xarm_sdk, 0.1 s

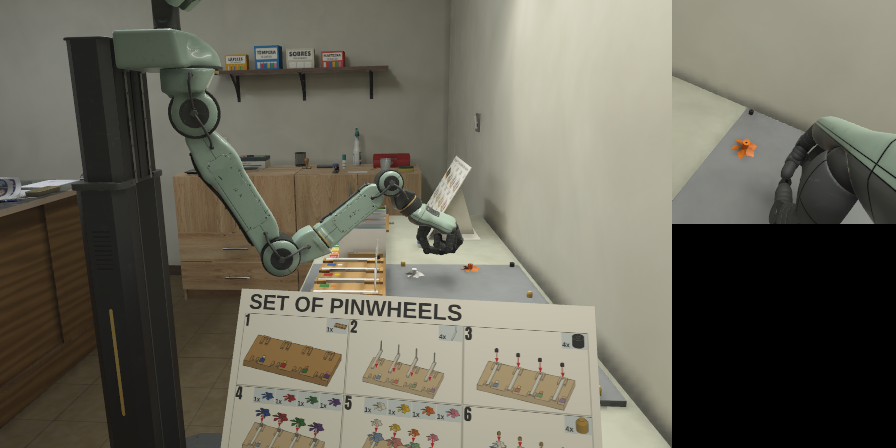R 695 158 78, 12 19 -98, 98 -20 8, 0, tips 22 41 128, 25 69 130, 8 53 78, -14 50 69. Base. Camera 476 -1281 498, -5 97 -22, 100 5 -2
arm.set_servo_cartesian([695.0, 157.6, 78.0, 175.5, -11.8, 79.2])
arm.set_gripper_position(3)
arm.move_thumb(21.9, 41.0, 128.2)
arm.move_index(24.7, 68.5, 130.5)
arm.move_middle(8.2, 52.5, 77.8)
arm.move_ring(-13.6, 49.8, 69.4)
base.move(0.0, 0.0, 0.0)

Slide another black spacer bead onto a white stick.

arm.set_servo_cartesian([646.6, 153.7, 94.4, 176.3, -11.8, 78.8])
arm.set_gripper_position(0)
arm.move_thumb(23.3, 48.3, 124.6)
arm.move_index(26.4, 60.6, 126.5)
arm.move_middle(8.2, 53.4, 76.2)
arm.move_ring(-13.6, 51.1, 68.1)
base.move(0.2, 0.0, 0.0)
